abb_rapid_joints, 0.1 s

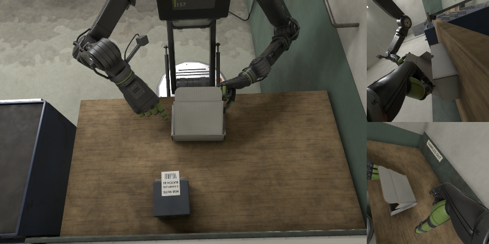R joints 70 32 -35 92 73 -97 9, 528 -141 1073, -11 10 -99, 77 64 -3, 69, tips 15 -11 123, 15 103 125, 6 44 74, -10 40 66, -21 39 59. L joints 9 38 -24 120 76 -26 -104, 481 87 931, 92 -28 -27, 22 94 -25, 0, tips 13 -35 124, 17 -47 124, 6 -45 63, -10 -43 56, -22 -42 51. Torso joints 395. Base. Camera 888 -31 1774, -39 -3 -92, 2 100 -4
T_ROB_R: MoveAbsJ [69.9,31.7,-34.7,92.2,73.2,-96.6,8.8], vmax, fine, tool0;
T_ROB_R: g_MoveTo 69.2;
T_ROB_R: Set_thumb [15.0,-10.9,123.3];
T_ROB_R: Set_index [14.8,102.9,124.6];
T_ROB_R: Set_middle [6.0,43.7,74.3];
T_ROB_R: Set_ring [-9.7,39.9,66.1];
T_ROB_R: Set_little [-21.4,39.5,59.1];
T_ROB_L: MoveAbsJ [8.6,37.8,-24.2,119.9,76.4,-25.7,-103.5], vmax, fine, tool0;
T_ROB_L: g_MoveTo 0.0;
T_ROB_L: Set_thumb [13.3,-35.2,123.9];
T_ROB_L: Set_index [17.3,-47.1,124.3];
T_ROB_L: Set_middle [6.4,-44.8,62.8];
T_ROB_L: Set_ring [-10.1,-42.6,55.7];
T_ROB_L: Set_little [-21.7,-41.5,50.7];
Set_torso [394.8];
Set_base [0.0,0.0,0.0];

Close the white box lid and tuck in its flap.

T_ROB_R: MoveAbsJ [71.9,28.1,-36.6,86.2,72.1,-98.3,14.6], vmax, fine, tool0;
T_ROB_R: Set_thumb [14.9,-10.7,123.5];
T_ROB_R: Set_index [14.9,103.8,124.3];
T_ROB_R: Set_middle [5.7,43.7,73.7];
T_ROB_R: Set_ring [-9.8,40.0,65.9];
T_ROB_R: Set_little [-21.2,39.5,58.9];
T_ROB_L: MoveAbsJ [8.8,37.9,-24.4,119.6,77.0,-25.8,-103.8], vmax, fine, tool0;
T_ROB_L: Set_thumb [22.2,-55.0,116.9];
T_ROB_L: Set_index [20.2,-31.4,117.3];
T_ROB_L: Set_middle [6.4,-44.6,63.3];
T_ROB_L: Set_ring [-10.2,-42.9,55.4];
T_ROB_L: Set_little [-21.3,-41.5,50.7];
